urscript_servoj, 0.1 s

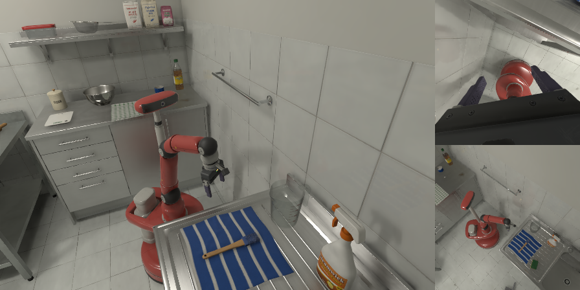R joints 24 7 2 65 6 107 -11, 441 -131 917, 5 9 -99, -16 -98 -10, 97. Torso joints 188. Camera 822 -875 1641, -37 77 -52, 91 41 -5
servoj([0.4176, 0.1181, 0.0282, 1.1351, 0.1090, 1.8713, -0.1972])
rq_move(31)
set_torso([0.188])

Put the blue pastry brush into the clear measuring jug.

servoj([0.4977, 0.1767, -0.0319, 1.0405, 0.2644, 1.8930, -0.0644])
rq_move(39)
